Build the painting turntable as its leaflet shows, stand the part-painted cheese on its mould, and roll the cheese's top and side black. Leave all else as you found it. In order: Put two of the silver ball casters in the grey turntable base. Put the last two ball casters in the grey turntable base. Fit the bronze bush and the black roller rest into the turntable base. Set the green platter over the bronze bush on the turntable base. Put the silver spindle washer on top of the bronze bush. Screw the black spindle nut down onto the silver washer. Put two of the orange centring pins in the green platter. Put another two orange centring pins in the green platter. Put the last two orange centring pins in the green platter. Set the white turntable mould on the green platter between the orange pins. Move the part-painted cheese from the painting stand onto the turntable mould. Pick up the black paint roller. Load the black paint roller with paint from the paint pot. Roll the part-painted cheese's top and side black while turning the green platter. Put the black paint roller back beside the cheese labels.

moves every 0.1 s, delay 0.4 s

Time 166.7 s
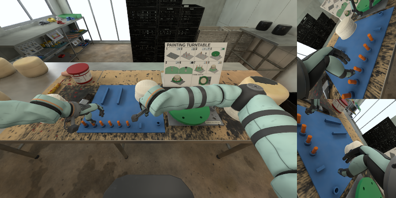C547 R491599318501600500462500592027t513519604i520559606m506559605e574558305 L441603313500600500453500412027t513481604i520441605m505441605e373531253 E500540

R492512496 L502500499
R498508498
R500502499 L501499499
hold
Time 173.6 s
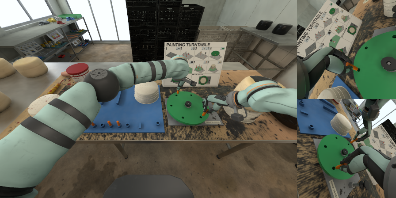C547 R570596318500600500450500587003t513529605i520542605m505547605e632536247 L546596358500600500450500413003t513469604i520452605m505455606e469544302 E500540

hold
R499499499 L498499498501500499500
R499502499 L498501498502500498500
R499503500499500500500 L499502498503500498500
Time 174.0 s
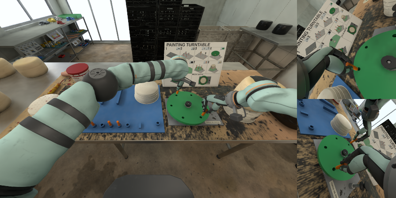C547 R569596319500600500450500587003t513529605i520542605m505547605e632537247 L545596358500600500450500414003t513469604i520452605m505455606e468544302 E500540

R499503500 L499502499503500498500
R499503500 L499502499503500498500
R499503499 L498503499503500498500
R499503499 L498503498503500498500t499488496
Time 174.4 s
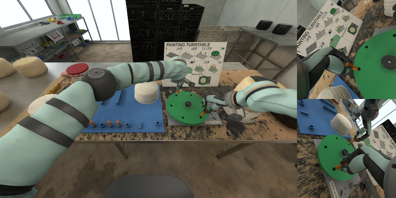C547 R569597319500600500450500587003t513529605i520542605m505547605e632537248 L545597358501600501450502413003t513469604i520452605m505455606e467544303 E500540

R499503499 L499503498
R499503499 L499504499
R499504499 L499504499
R499504499 L499504499
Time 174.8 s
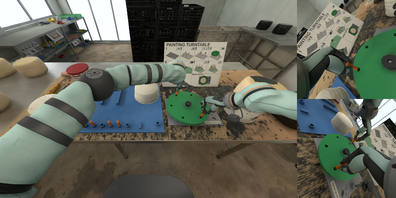C547 R569599319500600499450501587003t513529605i520542605m505547605e632539248 L545599359504600506450507414003t513469604i520452605m505455606e465545303 E500540

R499504499 L499504498e503501499
R499504499 L498504498
R499503499 L498503499
R499503499 L499502499
